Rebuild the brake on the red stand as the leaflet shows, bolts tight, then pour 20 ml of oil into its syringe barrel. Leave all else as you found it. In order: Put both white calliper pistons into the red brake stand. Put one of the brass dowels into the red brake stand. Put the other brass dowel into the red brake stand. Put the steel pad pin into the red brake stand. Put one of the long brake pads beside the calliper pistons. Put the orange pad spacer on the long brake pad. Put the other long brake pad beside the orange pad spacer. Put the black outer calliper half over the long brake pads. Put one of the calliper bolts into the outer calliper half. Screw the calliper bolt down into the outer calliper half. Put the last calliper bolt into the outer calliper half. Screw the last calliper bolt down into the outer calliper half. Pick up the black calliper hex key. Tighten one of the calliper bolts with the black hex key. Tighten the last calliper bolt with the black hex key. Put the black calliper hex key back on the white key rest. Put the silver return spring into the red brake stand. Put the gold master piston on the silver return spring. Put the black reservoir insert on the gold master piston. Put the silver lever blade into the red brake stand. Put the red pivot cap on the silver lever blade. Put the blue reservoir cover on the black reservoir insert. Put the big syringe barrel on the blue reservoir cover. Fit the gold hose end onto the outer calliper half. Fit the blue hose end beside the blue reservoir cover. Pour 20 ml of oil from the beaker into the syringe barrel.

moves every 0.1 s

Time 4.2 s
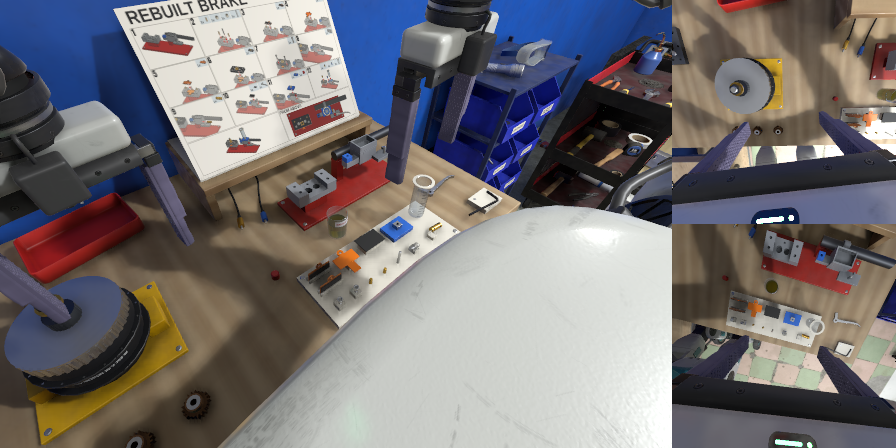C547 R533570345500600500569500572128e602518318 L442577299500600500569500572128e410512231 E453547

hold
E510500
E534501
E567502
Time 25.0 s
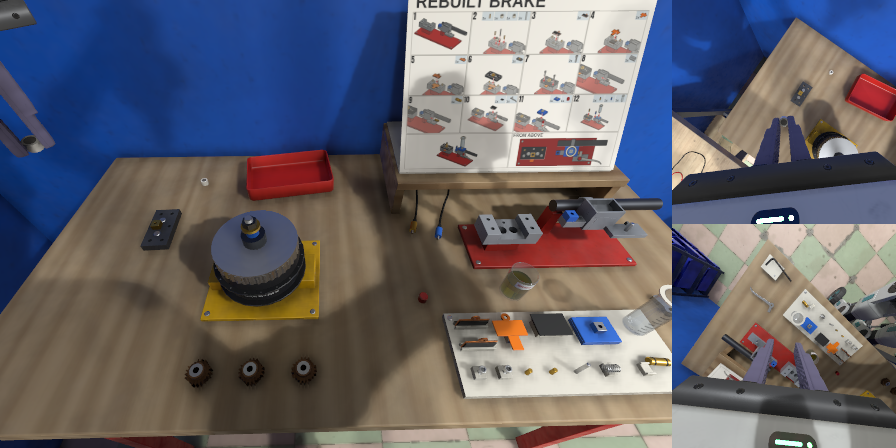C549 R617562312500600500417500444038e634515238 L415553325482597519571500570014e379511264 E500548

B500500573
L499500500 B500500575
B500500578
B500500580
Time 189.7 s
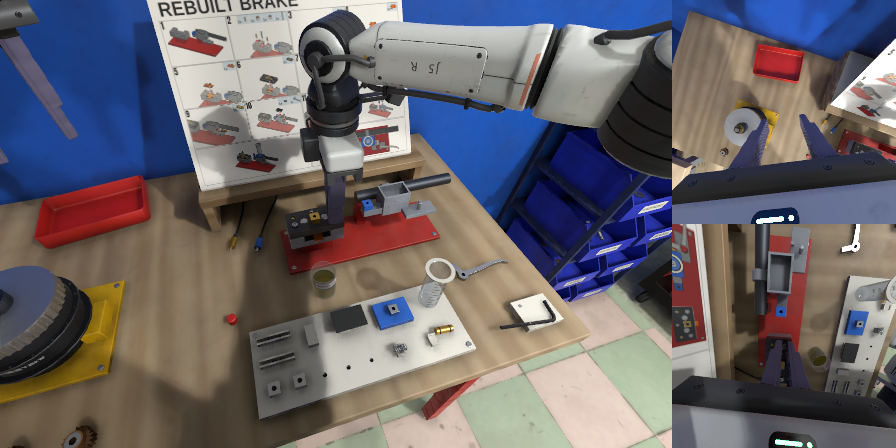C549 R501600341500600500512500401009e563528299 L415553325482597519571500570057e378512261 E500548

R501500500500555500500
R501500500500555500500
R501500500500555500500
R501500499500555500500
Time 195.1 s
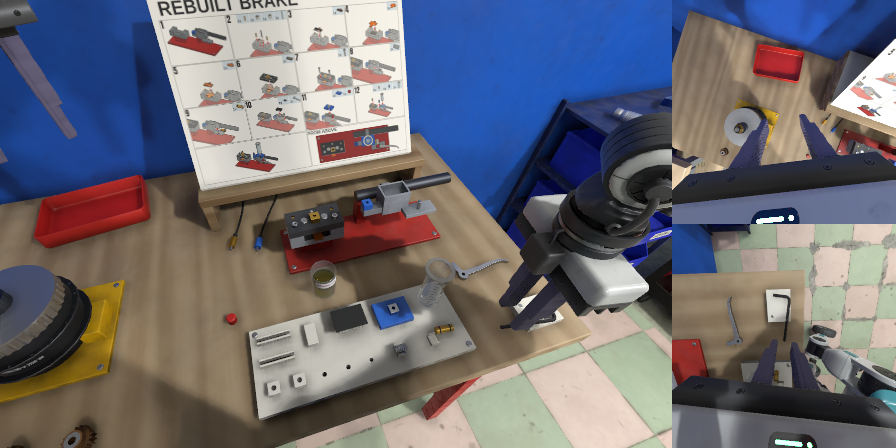C548 R565608299500600500511500401024e629531260 L415552325482597519571500570057e378512262 E500548

R501509499
R500503500
hold
hold
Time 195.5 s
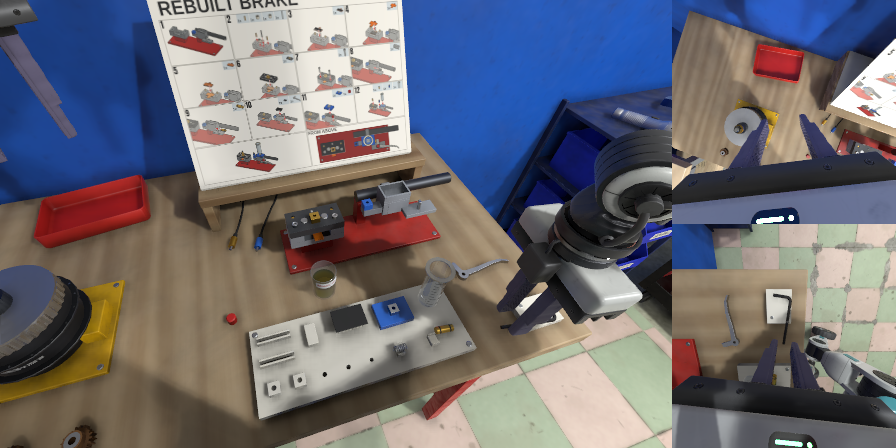C549 R566611299500600500514500401024e629532260 L415552325482597519572500570057e378511261 E500548

R499506500
R498511500
R498514499
R499513500
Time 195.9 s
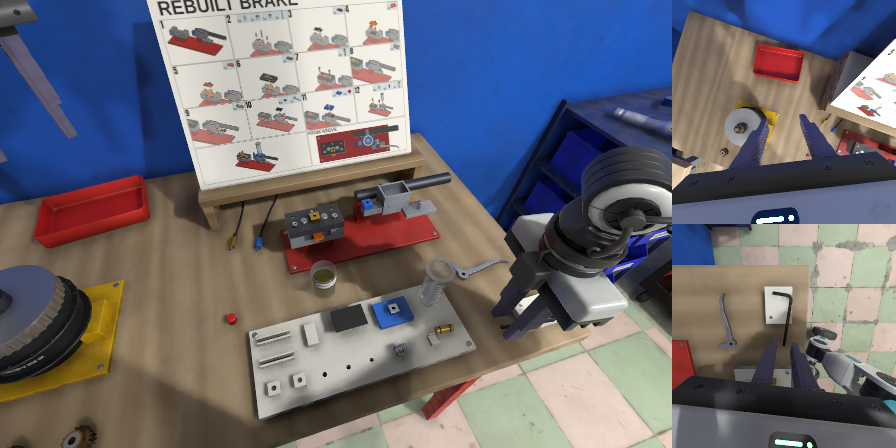C549 R565616298500600500514500401024e628534261 L415552325482597519572500570057e378511261 E500548

R500511500
R500509500
R500505500
R500502500
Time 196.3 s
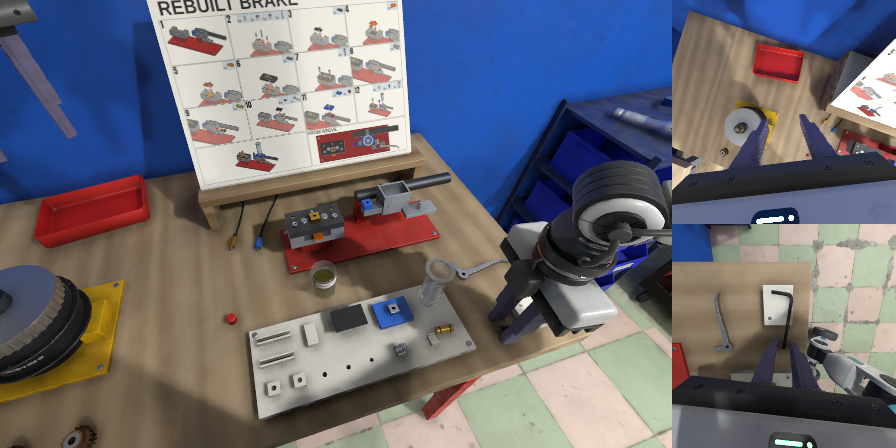C549 R565619299500600500514500401024e628535261 L415552325482597519571500570057e378511261 E500548

hold
hold
R500500500500500500476 L500500500500500500464
hold
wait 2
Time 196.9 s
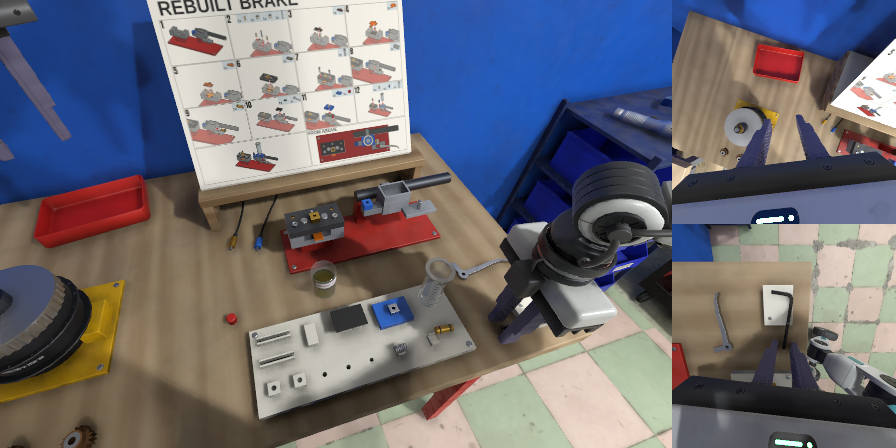C549 R565619298500600500513500401012e628535261 L415552325482597519571500570034e378511261 E500548

hold
hold
R500499500 L502501500
R500495500 L511503498500501499500
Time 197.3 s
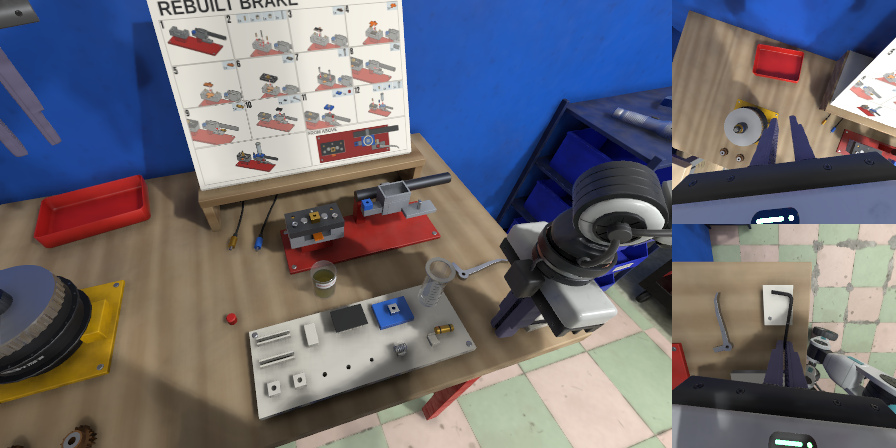C549 R565619298500600500514500401004e628535261 L416553325482597519572500570021e378511262 E500548

R499489500 L523506496499503497500
R498479501500503501500 L538510495498509493500
R495469502500508503500 L549514493497515488500e503502507
R487462505501518507500 L554516492497519483500e499507504
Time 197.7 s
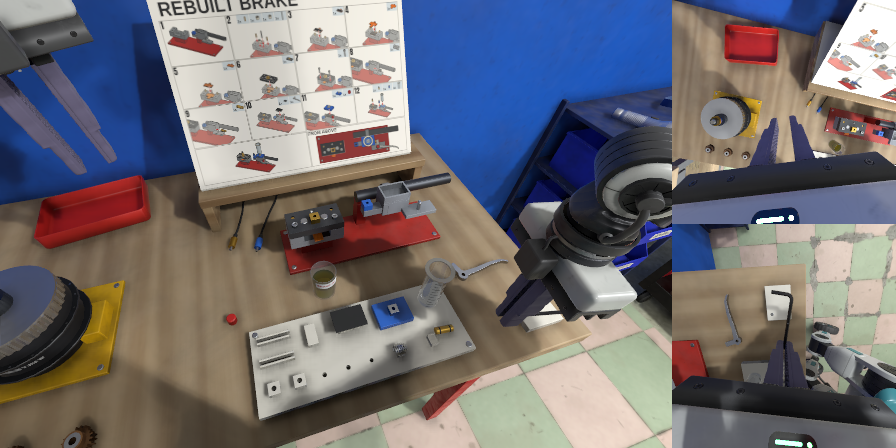C549 R564610299498600500508500400004e629533260 L431557323494598517580494560021e380512265 E500548

R479460508501528511500 L555517492498522480500e496513502
R473465510499533514500 L555518492500524479500
R469471512497535516500 L556517492502524478500
R465477514496535516500 L556518493504523478500
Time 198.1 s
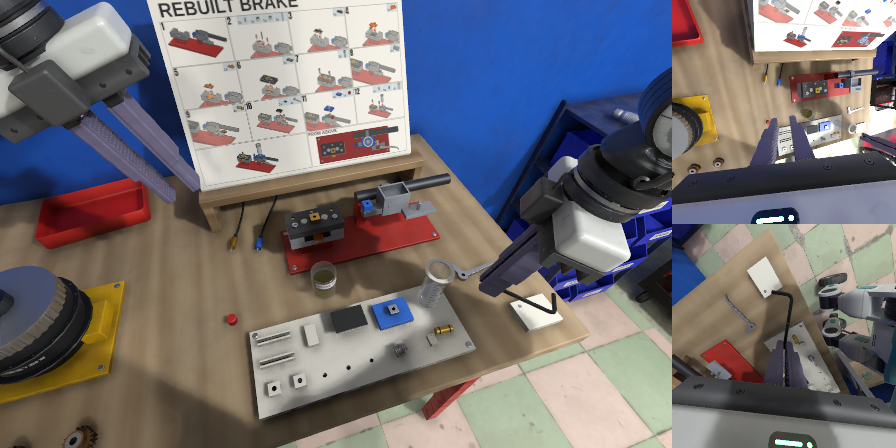C548 R553595303479598505462496408004e629530259 L455565319529595513590469531021e378519266 E500548

R462482515494534516500e495495508 L556519493506523478500
R460486515492533517500 L555520493508522477500e497524502
R460488515491533518500 L554520494510520477500
R460491515489533518500 L551521495510516481500
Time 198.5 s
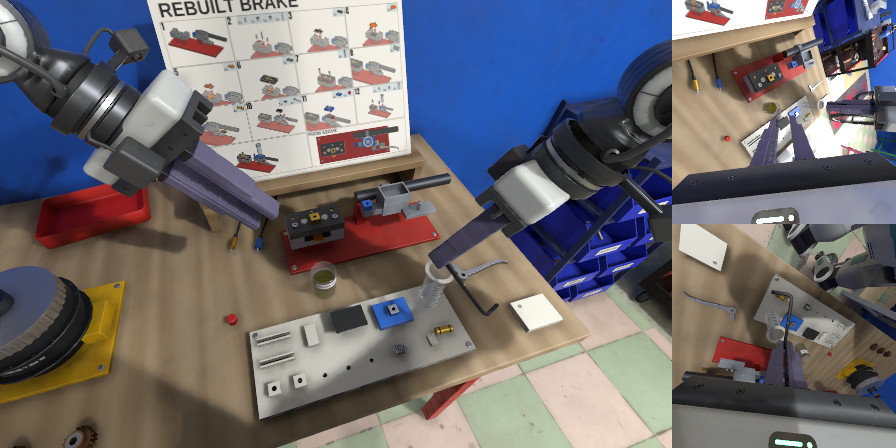C549 R536588310459591510425473439004e626528263 L479574316561579507579439497021e377530268 E500548

R460493515487532518500 L546521496508512486500
R459495516485530518500 L534518499505507491500
R459496516484529519500 L521513500
R456498516484527518500 L510507500501500498500
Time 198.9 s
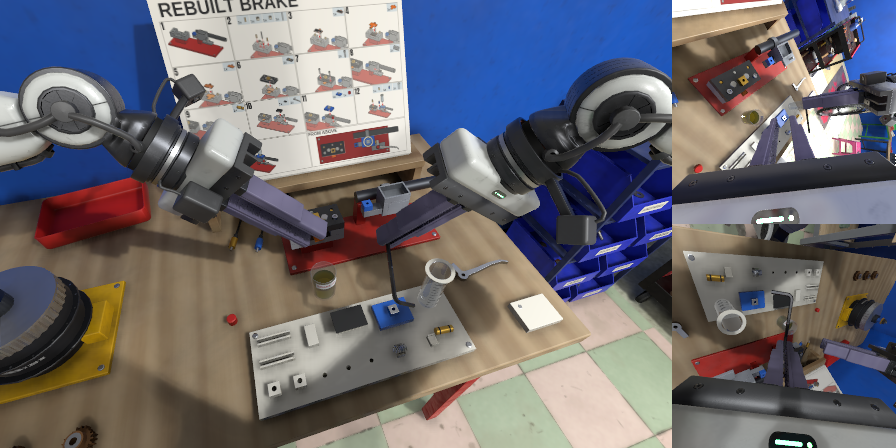C549 R515586318439578514421439493004e622530270 L495582315572569505569429483021e381537273 E500548

R455500517484524517500e481504522
R461501515489516512500
R471501511495508506500
R485501506
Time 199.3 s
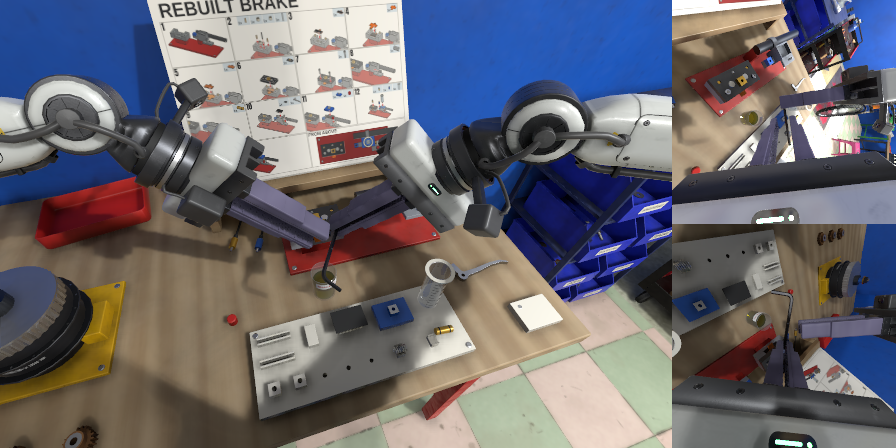C549 R500586323431571517431429517004e614532278 L495582315573568505568429483021e381538273 E500548

R495501502
hold
R501500500
L501501501
L504504501501500501500
